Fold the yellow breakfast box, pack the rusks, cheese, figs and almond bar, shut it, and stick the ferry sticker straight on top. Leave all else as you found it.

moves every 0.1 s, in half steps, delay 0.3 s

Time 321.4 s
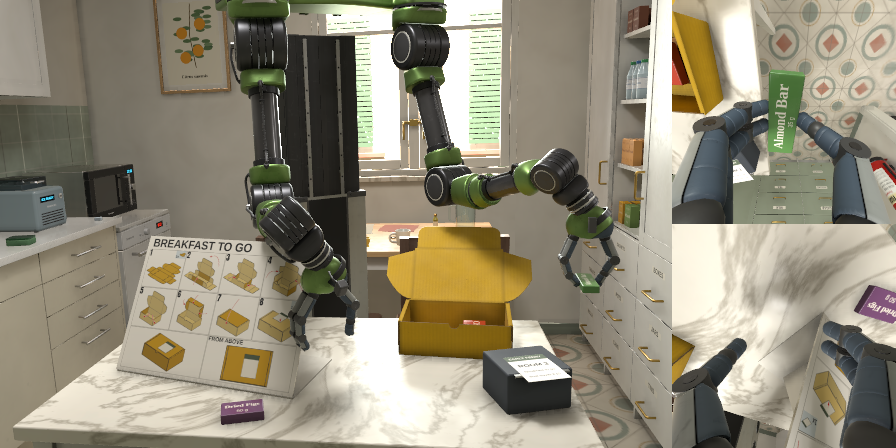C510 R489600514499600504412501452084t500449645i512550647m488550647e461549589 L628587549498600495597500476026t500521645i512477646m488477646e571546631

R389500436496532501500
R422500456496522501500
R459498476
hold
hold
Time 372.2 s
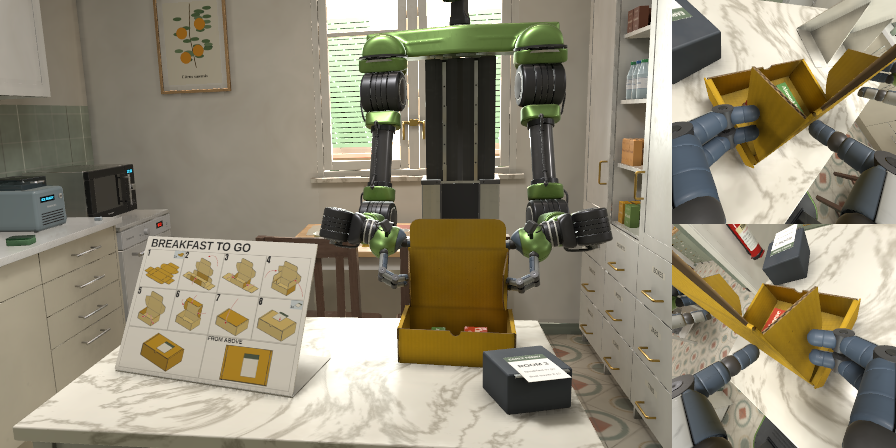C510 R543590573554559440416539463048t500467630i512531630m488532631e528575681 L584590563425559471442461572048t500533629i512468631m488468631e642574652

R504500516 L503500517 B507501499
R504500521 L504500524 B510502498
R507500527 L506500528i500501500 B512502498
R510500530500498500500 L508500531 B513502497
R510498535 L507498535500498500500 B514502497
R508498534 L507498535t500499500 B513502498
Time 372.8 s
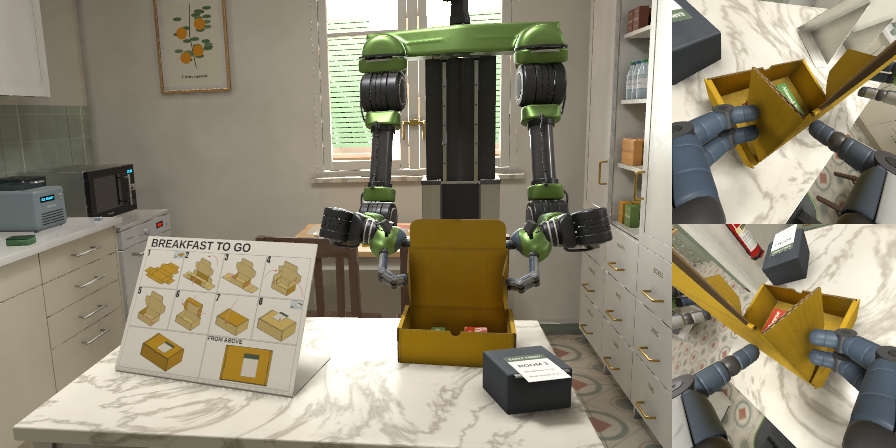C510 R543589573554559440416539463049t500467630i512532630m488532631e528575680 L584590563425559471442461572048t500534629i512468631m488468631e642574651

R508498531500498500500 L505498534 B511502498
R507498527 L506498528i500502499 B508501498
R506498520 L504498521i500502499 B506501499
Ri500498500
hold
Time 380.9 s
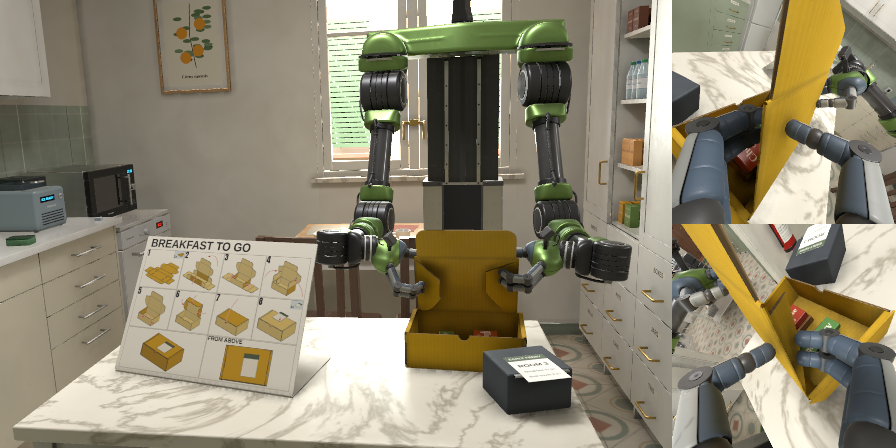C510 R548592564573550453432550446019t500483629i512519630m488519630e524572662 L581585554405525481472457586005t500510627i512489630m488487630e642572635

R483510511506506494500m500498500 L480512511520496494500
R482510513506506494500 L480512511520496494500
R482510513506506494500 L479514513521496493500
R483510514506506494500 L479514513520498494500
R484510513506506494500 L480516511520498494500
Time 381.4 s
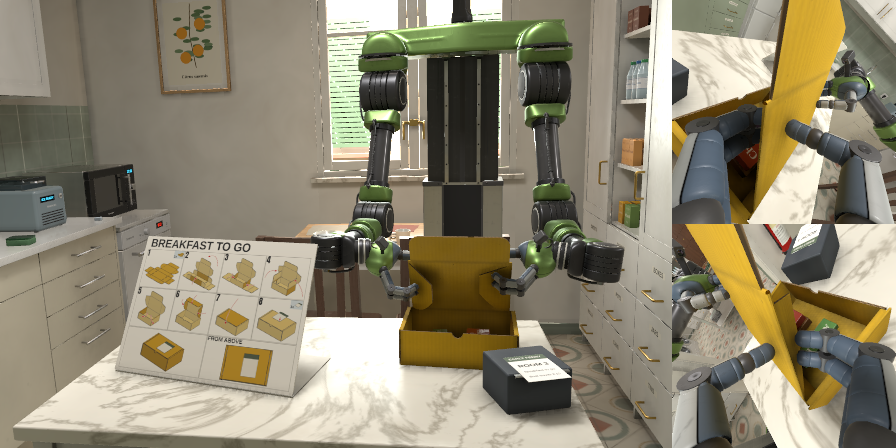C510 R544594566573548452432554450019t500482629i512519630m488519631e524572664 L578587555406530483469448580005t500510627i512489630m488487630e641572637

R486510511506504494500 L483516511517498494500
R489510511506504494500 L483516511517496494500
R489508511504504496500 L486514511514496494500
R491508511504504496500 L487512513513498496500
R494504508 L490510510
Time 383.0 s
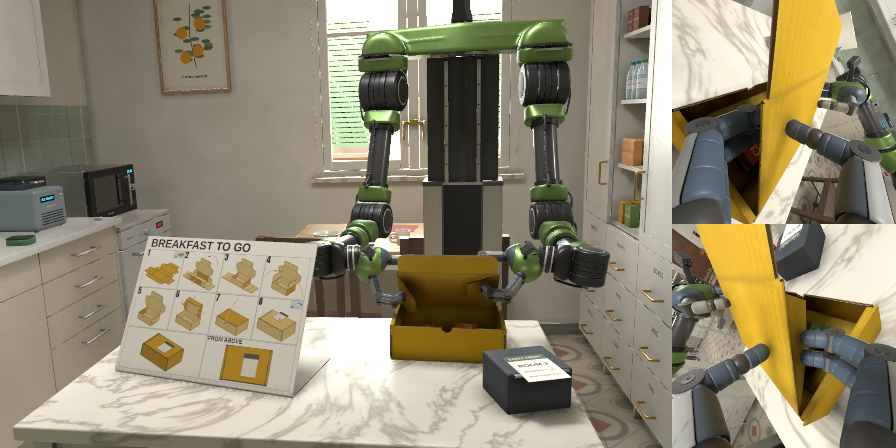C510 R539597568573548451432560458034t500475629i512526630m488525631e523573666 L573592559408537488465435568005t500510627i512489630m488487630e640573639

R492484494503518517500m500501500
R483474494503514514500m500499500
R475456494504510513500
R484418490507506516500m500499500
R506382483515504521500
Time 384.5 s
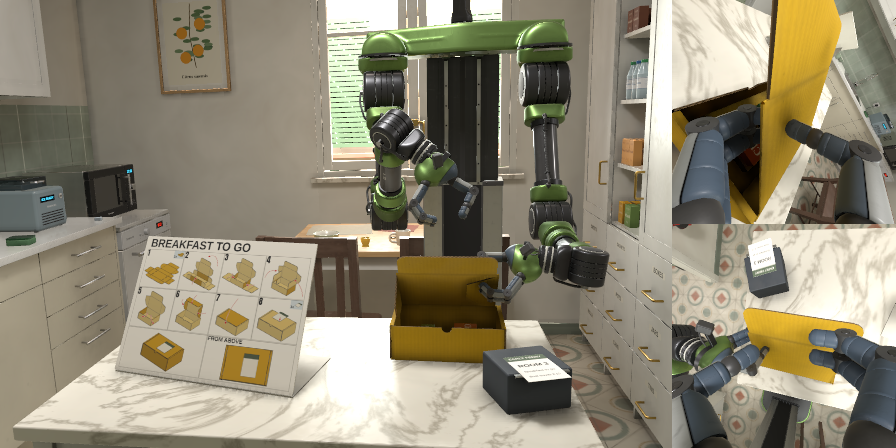C510 R559555552511590458401511496048t500467629i512532630m488532630e533563643 L573592559408538488464435567005t500510627i512489630m488488630e640573639

R516572473493512507500 L499500501501500499500
R502556473 L497502500504500499500
R493544470
R490540470
R492540472 L499502501503500497500
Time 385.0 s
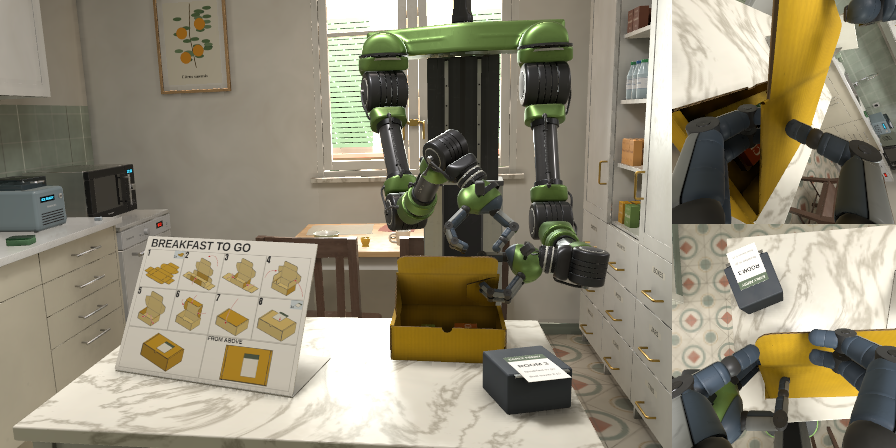C510 R571571543491589455401497514048t500467629i512532630m488532630e545564645 L573592559408538488464435567004t500510627i512489630m488488630e640573639

R492544474 L500500500504500499500
R493550479t500501501 L500500500504500499500
R493554484 L500500500504500499500
R496554496 L500498500t500493496i500511493m500506497
R499552504m500501502 L500496500501500499500
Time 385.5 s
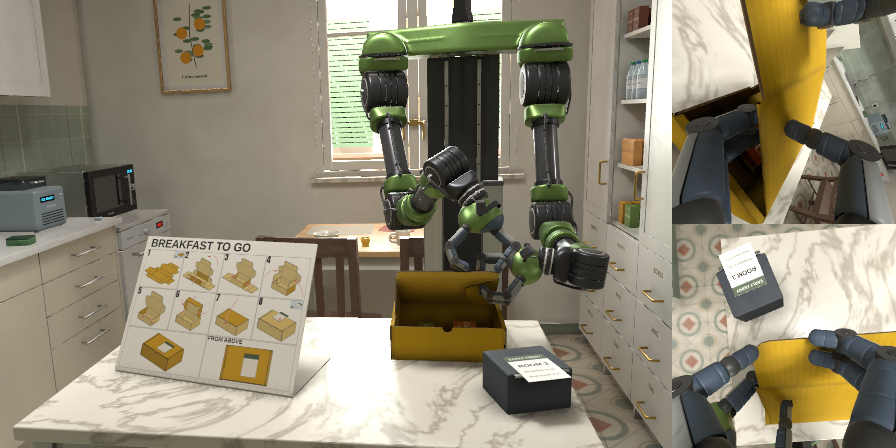C510 R570580537491588454401497515049t500466629i512532630m488532630e544563644 L572593558409539489464433565004t500509627i512488631m488488630e640573638

R500550514500500500500 L499496499501500499500
R501550518503500500500 L500496497501500499500
R503550523516500496500t500501499 L500496494503500497500
R504546524533500493500t500501499m500500502 L500498494503500497500
R504540524551500489500 L500498494504498499500
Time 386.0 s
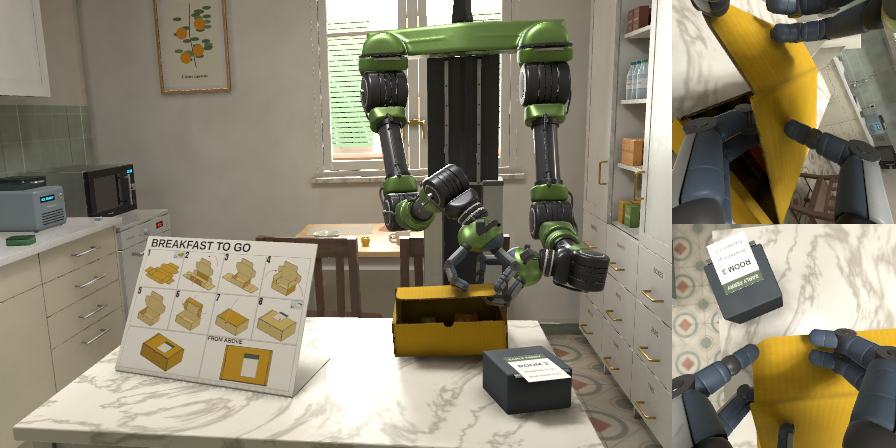C510 R569589535490588454401497515049t500466630i512532630m488532630e544564645 L572594558409540491464431562004t500509627i512486632m488489630e640572638

R503534525565500486500 L499500496504498499500t500494497m500504498
R503526525569502485500t500499500 L499500496504498499500
R501520524562502486500 L497502494506500497500
R500516517544500490500 L497504494509500497500i500512492
R499516510 L496508493513500496500
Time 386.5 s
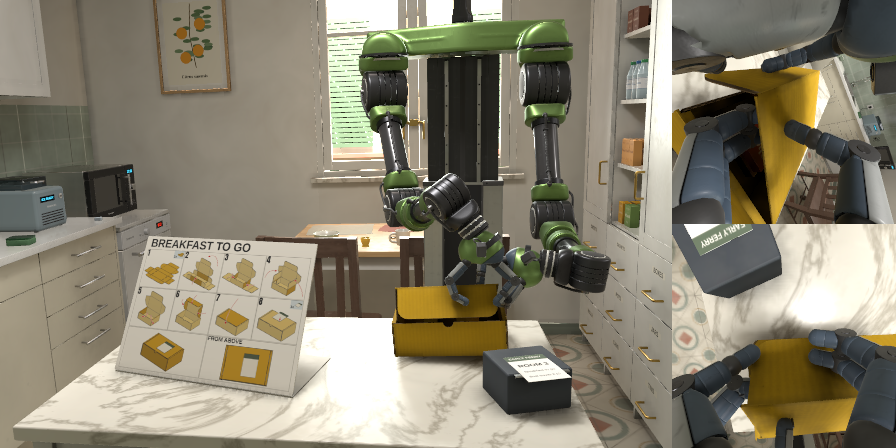C510 R570598540495598481401498514047t500468629i512532630m488532631e544560639 L572594557409541492463429560004t500509626i512487632m488489630e640572636

R499520501m500499500 L497510491517498494500
R499522496 L496512490520498494500
R499522493 L496514490520498494500
R499520493499502499500 L496516490520500494500
R497520491 L496516490518500493500
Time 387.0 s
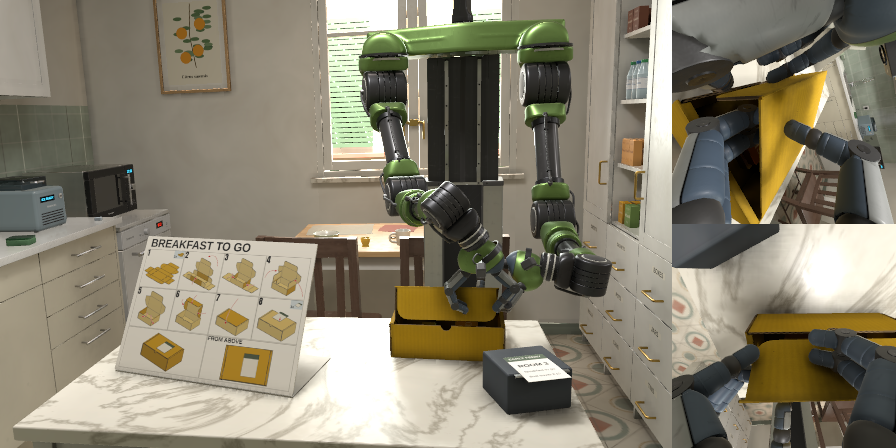C510 R570601542500600506401500513048t500467629i512532630m488532631e543551628 L572596556410543496462424553003t500509626i512488631m488488631e639571634

R497516494m500500499 L496514493517500494500
R499510496 L496512496t500495499i500510492m500507497
R499506499
R499504499
hold
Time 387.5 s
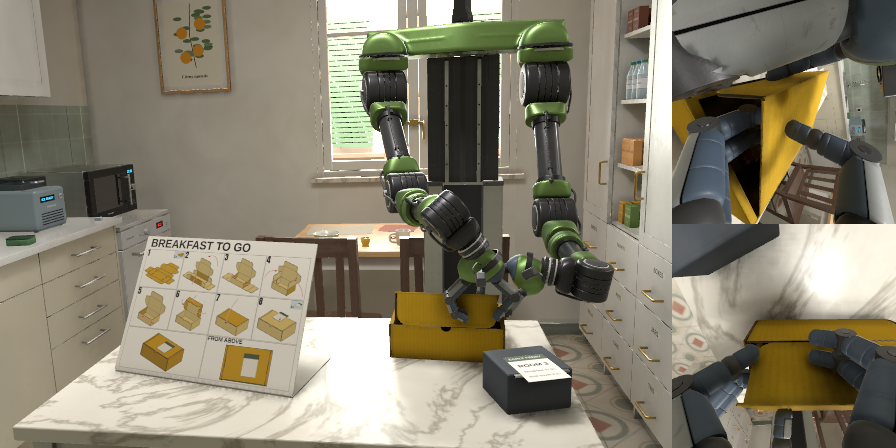C510 R570605540501600506401500514048t500467629i512532630m488532630e543549625 L572599554411545502460419543004t500510626i512489630m488488631e639569630

hold
Rm500499501
hold
L499498504
Rm500498500
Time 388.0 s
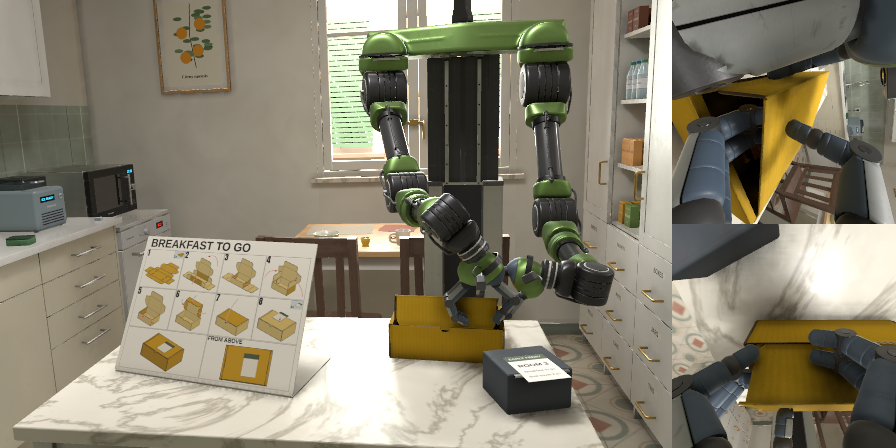C510 R570606539501600506401500514049t500467629i512532630m488533631e543548625 L572600554411546503460419542004t500510627i512489630m488488631e638569629

L499502501503498497500
R493494499493502501500m500498499
R486484491479506504500
R473464493462508507500m500498499
R465442504448506510500m500500499
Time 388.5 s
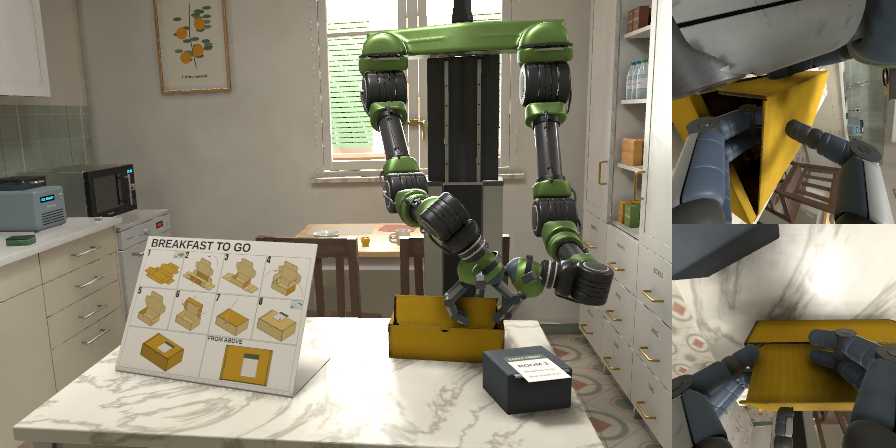C510 R570606539501600505401500514049t500467629i512532630m488533631e543549625 L572600554411546503459419541004t500510627i512489630m488488631e638569629

R453432529446504511500m500501500 L499500501
R442436560453504510500
R434456587470504507500
R432482607492506500500
R440506599506504497500
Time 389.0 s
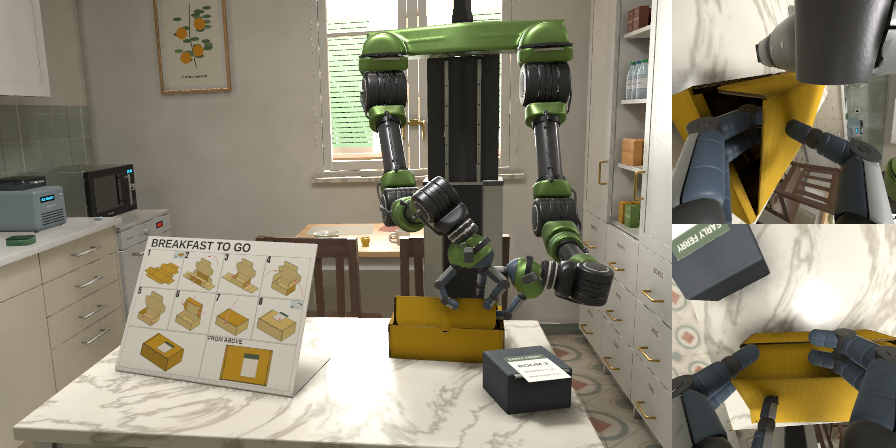C510 R564597540495597477402500518048t500467629i512532630m488531630e541560638 L572600554411546503459418541004t500510627i512489630m488488631e638569629

R456524569509504497500
R474526537507502499500
R487520515
Lm500507495
hold
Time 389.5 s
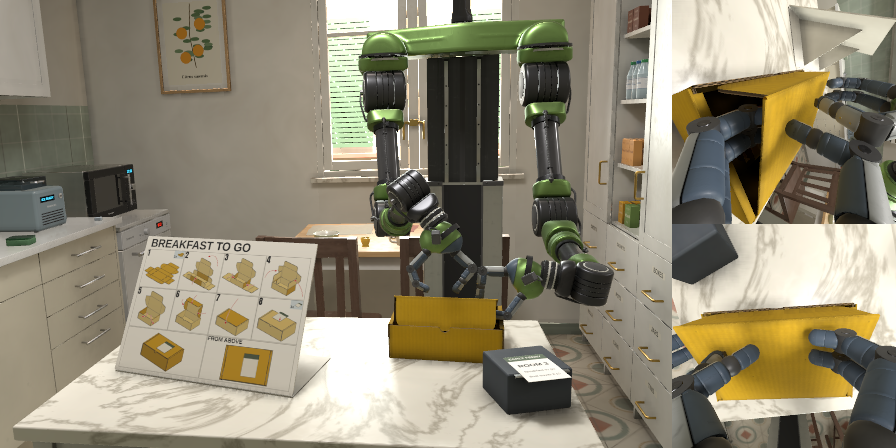C510 R552595557494596471402501521048t500467629i512532630m488532630e536571657 L572600554411546503459418541004t500510627i512489630m488488631e638569628

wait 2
R496502501503502500500 Lt500497499i500505497m500504498
R493504501503504500500 Lt500500501i500501500m500501500
R493504501 L510498499t500502500i500499500m500499500
R496502501 L521496496t500503500i500497499m500497499
Ri500501501 L535496493m500497499
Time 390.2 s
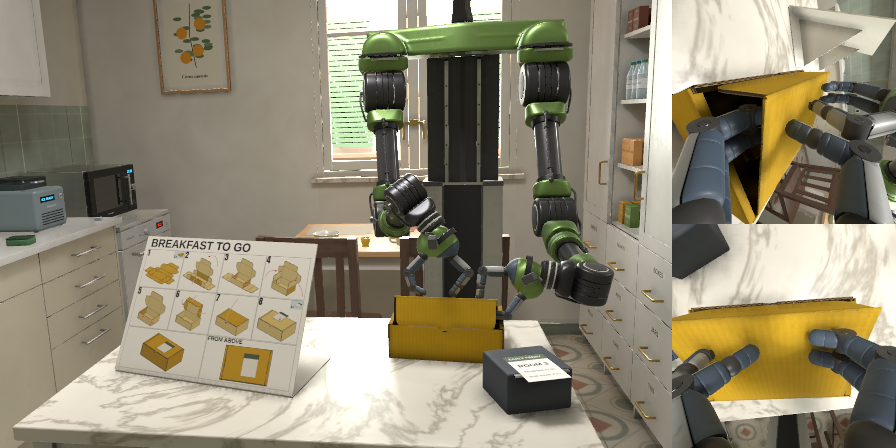C510 R551597558494596473402500521048t500467629i512532630m488532630e536571659 L572600554411546503459418541004t500510627i512489630m488488631e638569628

Rt500501500 L548494492
Ri500502501 L562488495
R497504500 L575478496
R496514493504500499500 L589460496487500499500t500501500
R494524486507500499500 L595448491475500497500t500502501
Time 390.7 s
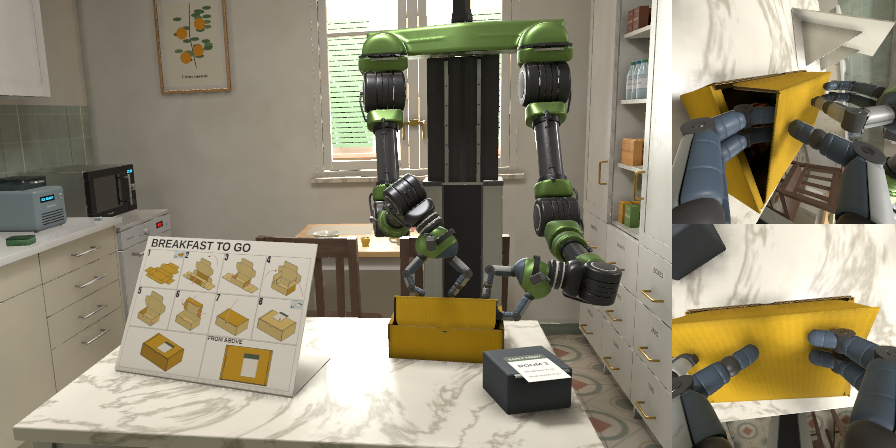C510 R551598558494596474403500523048t500466629i512531630m488532630e536571659 L576600552412547503458419540011t500513627i512485631m488484631e640568628

R493530476510500499500 L582450475458500494500t500502502i500500501m500501500
R492528469510500499500i500502501 L561462459443500494500t500502502
R490524465509500497500i500501500 L541474448434498493500
R490524467509500497500t500500501i500499500 L531482444429498491500
R493524476509500497500 L529486444428498490500
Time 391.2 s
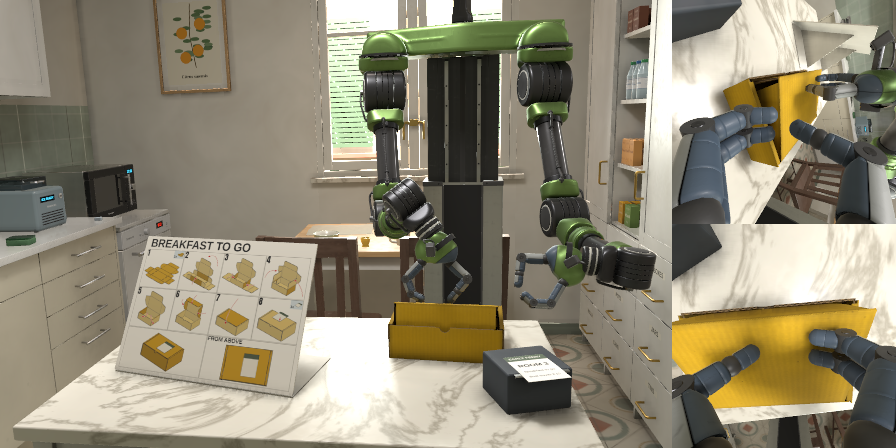C510 R550601556494597477403500523048t500467629i512532631m488532630e536570656 L594593550412548497457424549012t500514628i512485630m488484631e645569629

R496524484507500499500t500499501 L527486442428498490500
R497524491507502499500 L527486445428500490500
R497520497 L527486451428504490500
R496502501504500499500 L527484456428508490500
R493480507 L527482462428512490500
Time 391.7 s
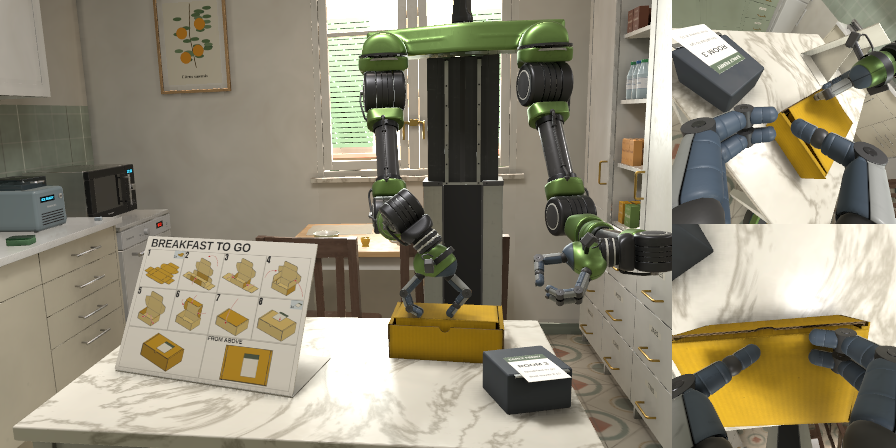C510 R548606550496599484403500522047t500468630i512532631m488532630e535566648 L601589538415545473453459578013t500516629i512485631m488485631e648567625

R480452520501500496500 L526480469431514490500
R462434535500504492500 L527480476432516488500
R433438552500510477500t500500499 L527478482432520485500
R408450560502516462500 L527474485432522485500
R389462564499522448500 L527476487434524484500
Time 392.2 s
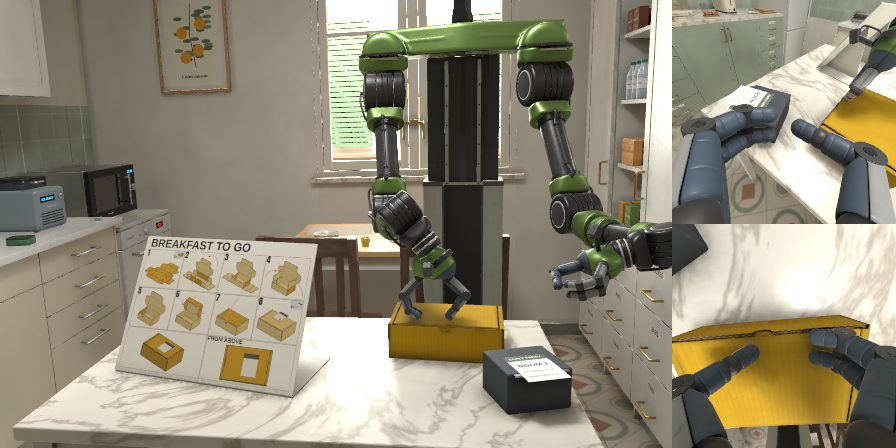C510 R547606550497599486403500523048t500467630i512532631m488532630e534566647 L607586527415532457457506590013t500516629i512485631m488485631e650565622

R384464567496524442500 L527478490434526484500
R384460573490524439500 L530480493435528483500
R391454574488524442500 L534482497436532484500
R409456567488520450500 L537486503438534483500
R432464553489516463500 L540488506441536483500
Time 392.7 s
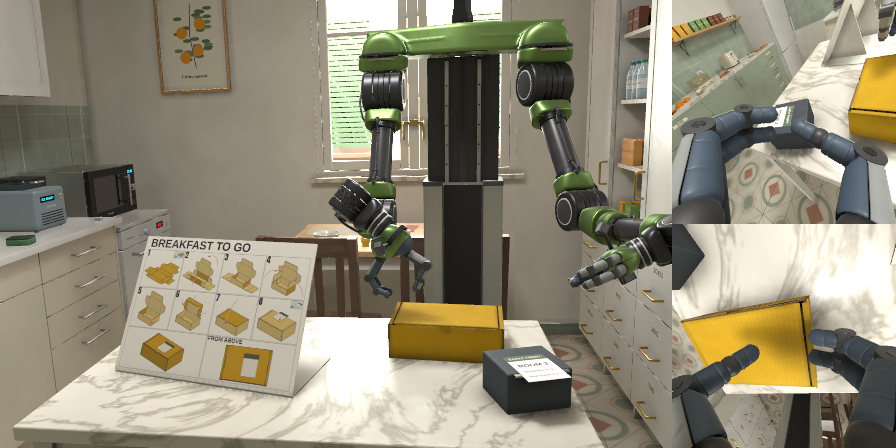C510 R530595561522596484409526533048t500467629i512532631m488532630e525570656 L613581524411519458473551582013t500516629i512485631m488485631e652563618

R459476535493508476500 L542492512442540481500
R480488517497504489500 L542494514444542480500
L544498519446544477500
L544500521449544477500
R500498503 L544498524449546477500
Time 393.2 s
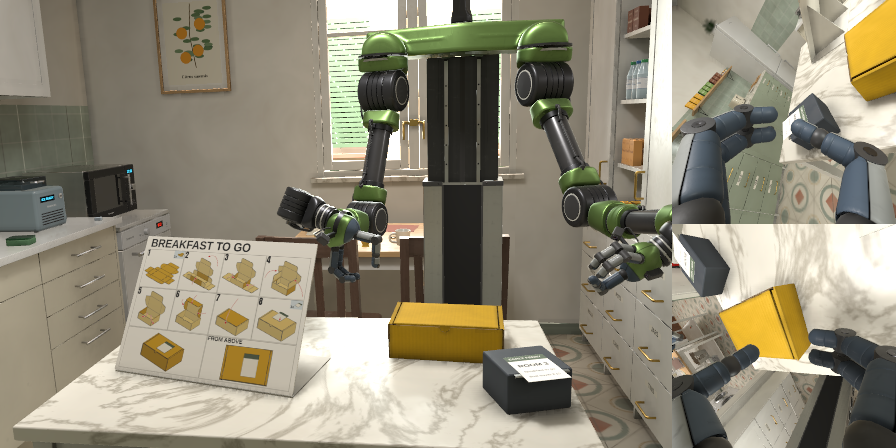C510 R514587573548583472428556541048t500467629i512532631m488532630e519572667 L620579524405515473498584555013t500516629i512485631m488485631e655559614

L542498526451544479500
L535498521458538480500
L528498517466530483500
L517498511479520490500
hold
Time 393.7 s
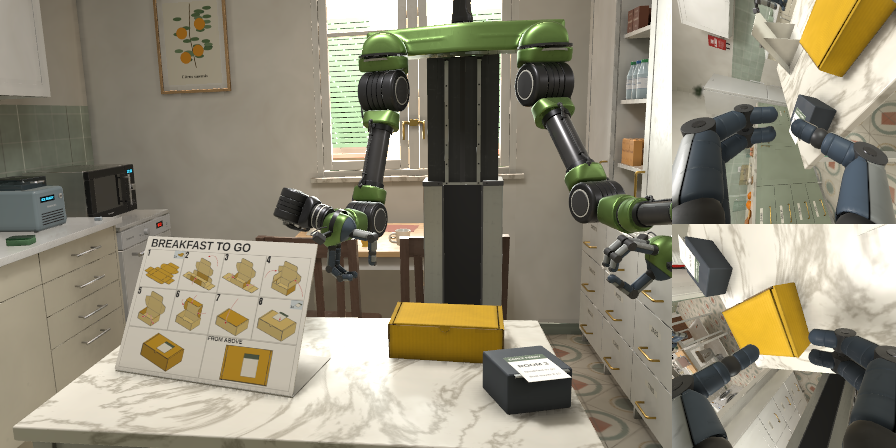C510 R513587574550582472429557541048t500467629i512532631m488532630e518572667 L629579528403524497523596517013t500516629i512485631m488485631e658557611

hold
hold
hold
hold
hold
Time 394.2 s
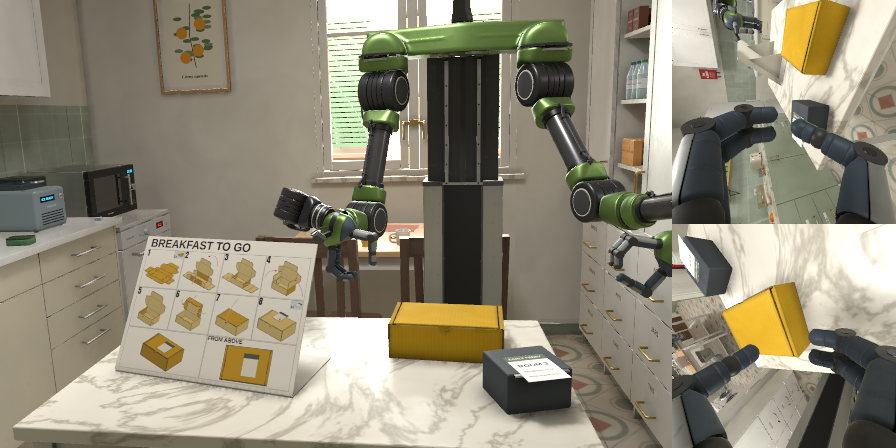C510 R513587574550582472429557541048t500467629i512532631m488532630e518572667 L633579530405531507531595498013t500516629i512485631m488485631e659556610

hold
L497498503
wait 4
B500503497
B500509492
B501516486
B501523481
B501530476
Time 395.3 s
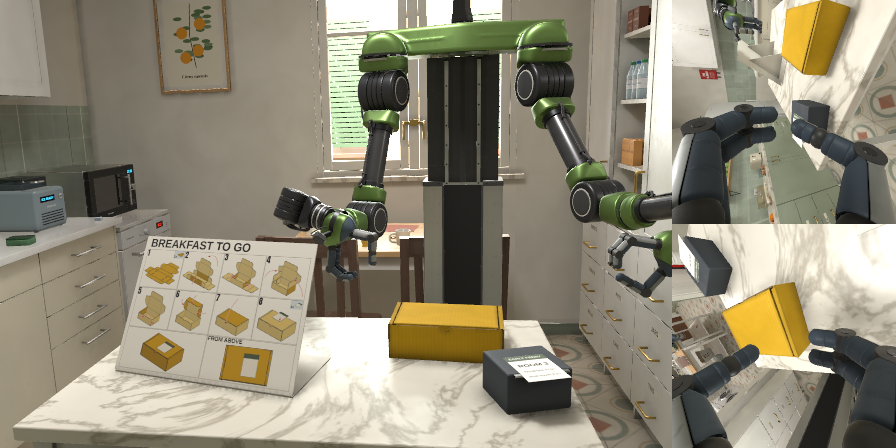C510 R513587574550582472429557541048t500467629i512532631m488532630e519572667 L632579530405531507531595498013t500516629i512485631m488485631e659556610

B502536471
B503541465
B503546461
B503551457
B503555453
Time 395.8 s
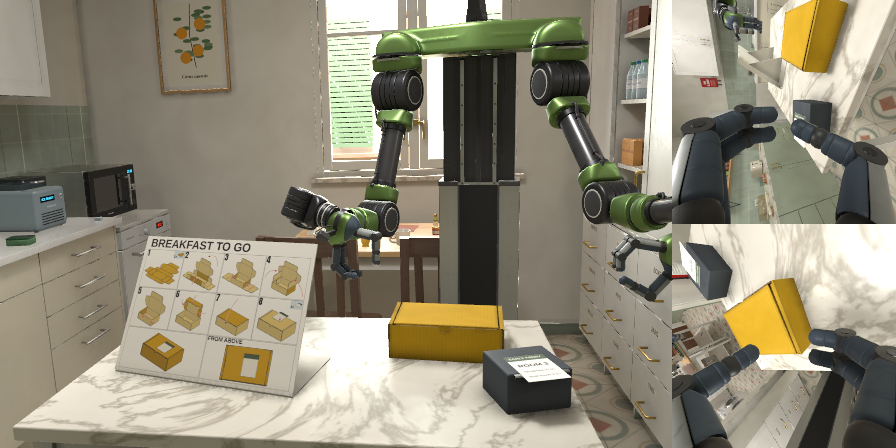C510 R516587577547582468433557547048t500467629i512532631m488532630e529572669 L632579524406531514531595496013t500516629i512485631m488485631e664556602

B504559449
B505562447
B505565445
B505567443
B505569441
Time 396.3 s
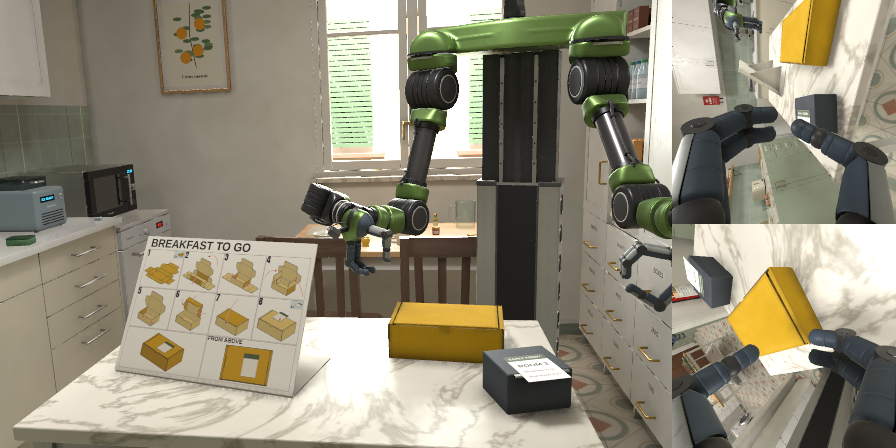C510 R523587583541582461441557557048t500467629i512532631m488532630e551572671 L629579511410531530529595491013t500516629i512485631m488485631e673556582

B506569441
B506569441
B505569442
B505568442
B505566444
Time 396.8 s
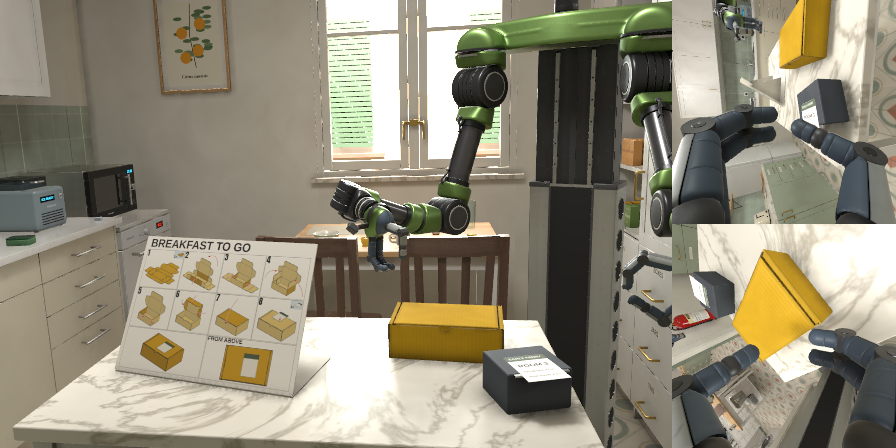C510 R534587587532582453455557568048t500467629i512532631m488532630e580572668 L622579496418531548527595485013t500516629i512485631m488485631e680556555

B505563446
B504560449
B504556452
B503552456
B503547460
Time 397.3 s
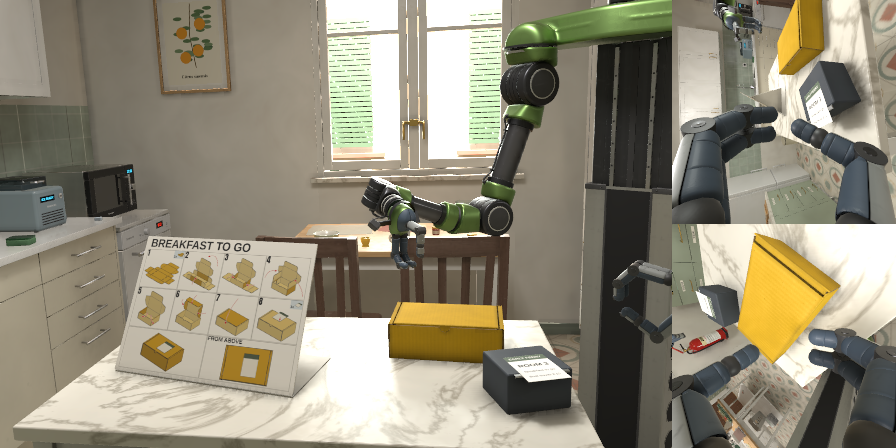C510 R545586590521582447470557576048t500467629i512532631m488532630e607572659 L612579481430531564523595480013t500516629i512485631m488485631e681556528

B502542464
B502536469
B501531474
B501524479
B501518485
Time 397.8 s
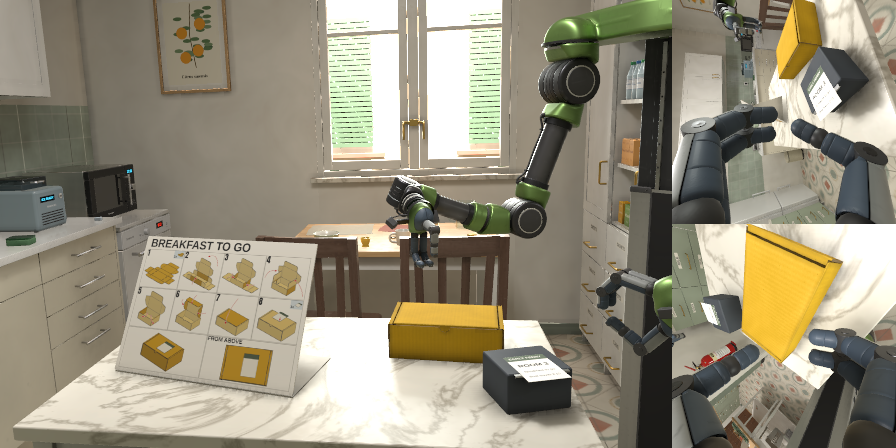C510 R554586590513582444483557580048t500467629i512532631m488532630e626572649 L602579473441531575519595476013t500516629i512485631m488485631e678556507

B501511491
hold
hold
hold
Rt500505500i500495499m500495500 L497516508t500509500i500492500m500492500
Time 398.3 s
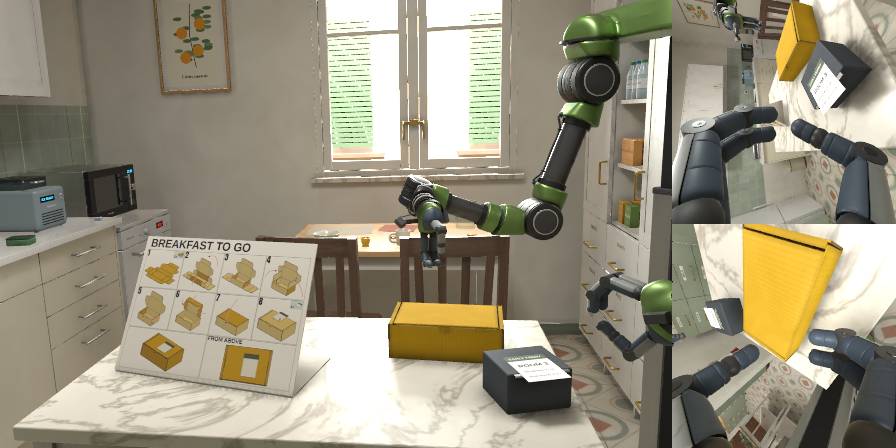C510 R557587590509582444488557581048t500467629i512532631m488532630e634572644 L598579469447531579518595475013t500516629i512485631m488485631e676556499

L491540508
Rt500505500i500495500m500495500 L482570515t500507500
Rt500505500i500495500m500495500 L476588521500502500500
Rt500505500i500495500m500495500 L476588524
Rt500505500i500495500m500495500 L481572521
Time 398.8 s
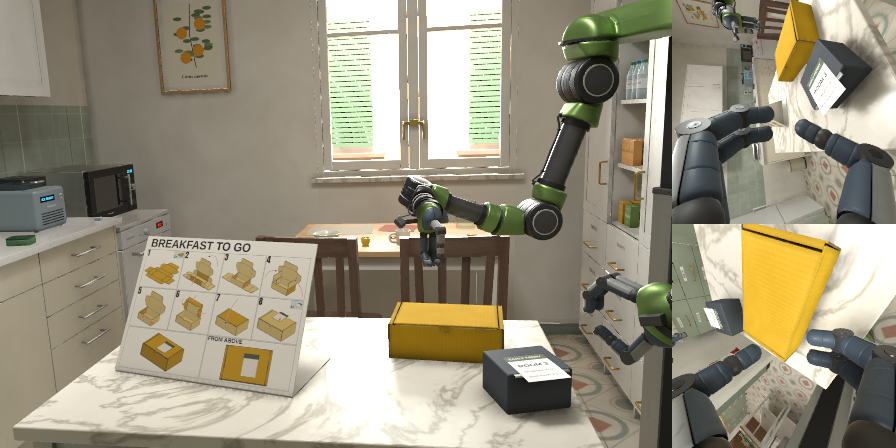C510 R557587591509582443488557581042t500470629i512529630m488529630e634572644 L597581470447531579518595475024t500522630i512480631m488480631e676556499

Rt500505500i500495500m500495500 L489544514
Rt500505500i500495500m500495500 L496522507
Rt500505500i500495500m500495500
Rt500505500i500495500m500495500
Rt500505500i500495500m500495500
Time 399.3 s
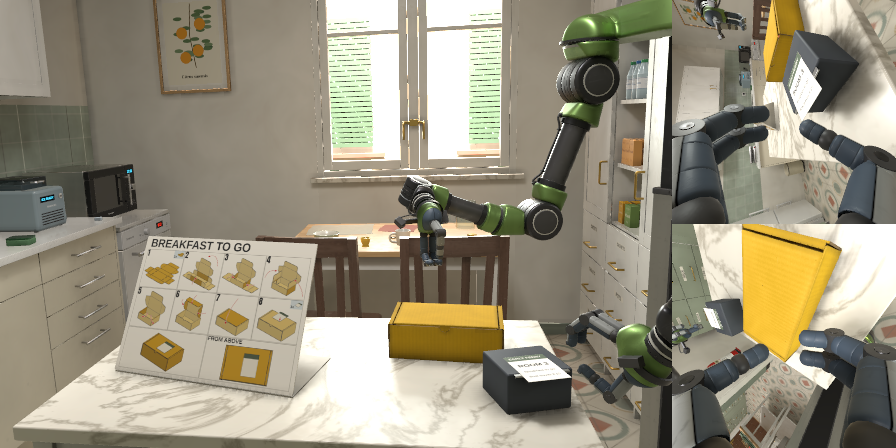C510 R557587590509582444488557581028t500477629i512522630m488522630e634572644 L592597474448530580517595475029t500524630i512477631m488477631e674556500

Rt500505500i500495500m500495500
Rt500505500i500495500m500495500
Rt500505500i500495500m500495500
Rt500505500i500495500m500495500
Rt500505500i500495500m500495500
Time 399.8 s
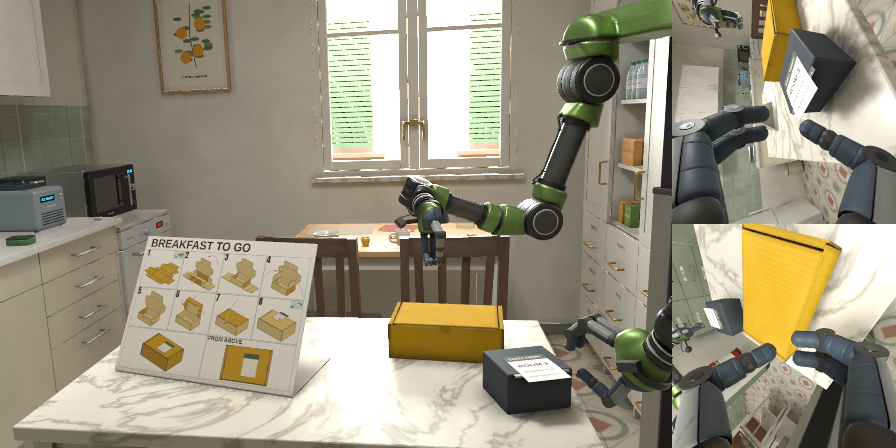C510 R557587590509582444488557581013t500485629i512515630m488515630e634572644 L592598474447531579517595475029t500524630i512477631m488477631e674556500

Rt500505500i500495500m500495500 L503498503
Rt500504500i500495500m500495500 L497510511
Rt500501499i500499499m500499499 L490528521
Rt500505497i500496498m500496498 L483544531
Rt500509494i500494496m500494496 L480552537
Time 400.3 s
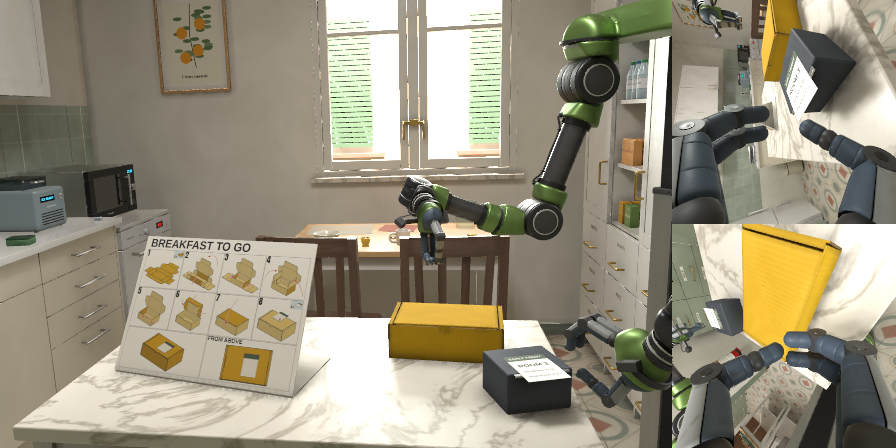C510 R557587590509582444488557581000t500492629i512508630m488508631e634572644 L592598474447531579517595475029t500524630i512477631m488477631e674556501

Rt500510494i500492496m500492496 L477546539499498501500
Rt500505497i500496498m500496498 L479538541
Rt500501500i500499500m500499500 L479528538
Rt500499502i500500501m500500501 L480522537
Rt500499501 L484514527
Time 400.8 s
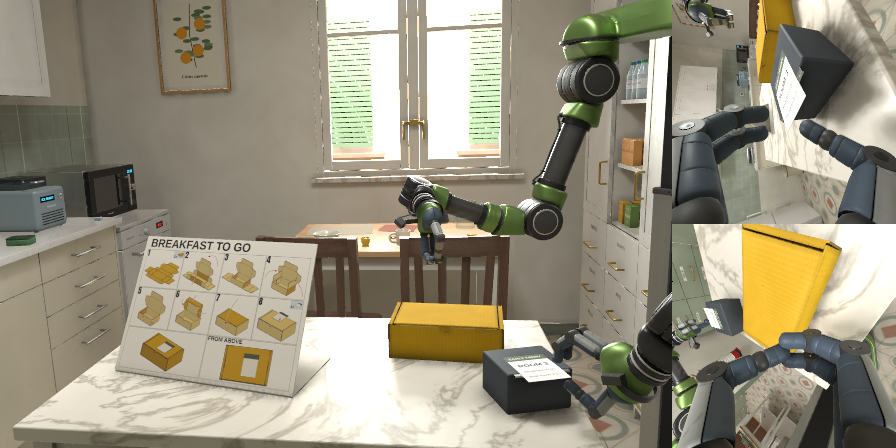C510 R557587590509582444488557581000t500497627i512504629m488504629e634572644 L589606479447531579517595475029t500524630i512477631m488477631e673557503

hold
hold
hold
Rt500501500
hold
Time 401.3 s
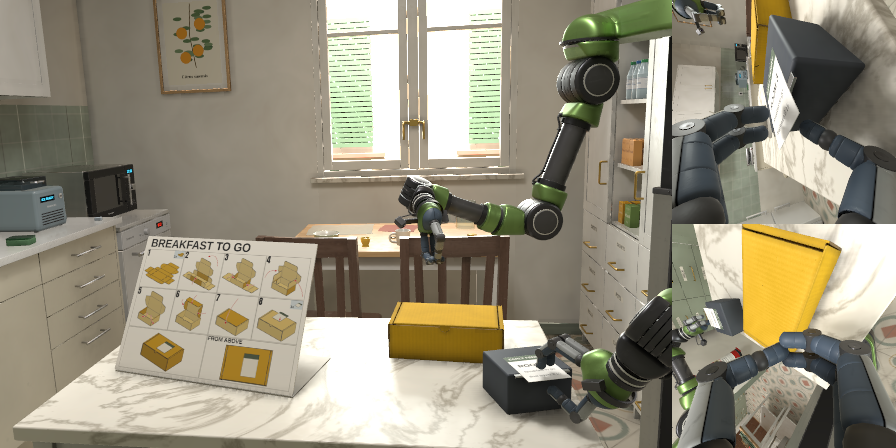C510 R557587590509582444488557581000t500496629i512504630m488504630e634572644 L585611486447531579517595474029t500524630i512477631m488477631e672558506

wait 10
L503498500
hold
hold
hold
Lt500499500i500501500m500501500
Lt500495500i500505500m500505500
hold
Lt500495500i500505500m500505500
Lt500495500i500505500m500505500
L501498501t500495500i500505500m500505500
Lt500495500i500505500m500505500
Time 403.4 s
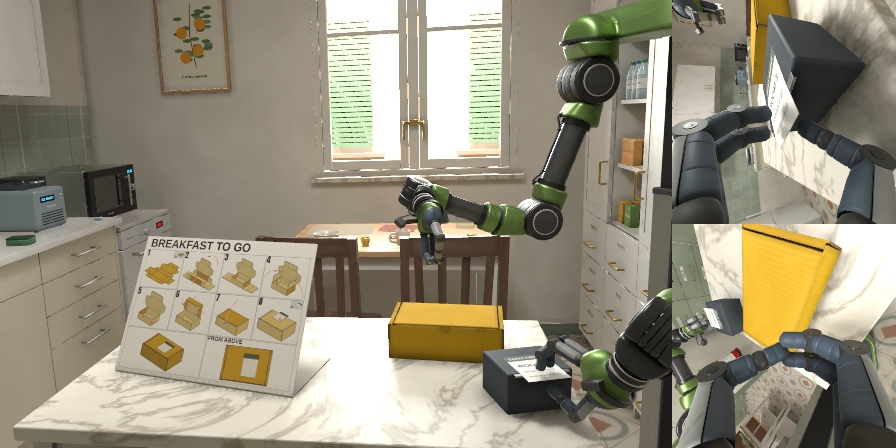C510 R557587590509582444488557581000t500496629i512504630m488504630e634572644 L585611486446531579517595474023t500521630i512481631m488480631e672558506

Lt500495500i500505500m500505500
Lt500495500i500505500m500505500
Lt500495500i500505500m500505500
Lt500495500i500506500m500506500
Lt500495500i500506500m500506500
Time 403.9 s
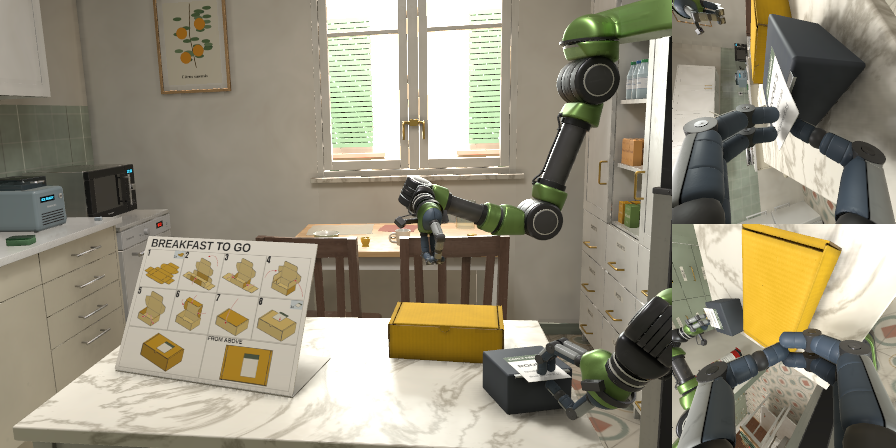C510 R557587590509582444488557581000t500496629i512504630m488504630e634572644 L584611486446531579517595474009t500513630i512488631m488487631e672558506

Lt500498498i500502498m500502498
Lt500495495i500504496m500504496
Lt500492493i500507495m500506495
Li500507495
Li500508496m500508496
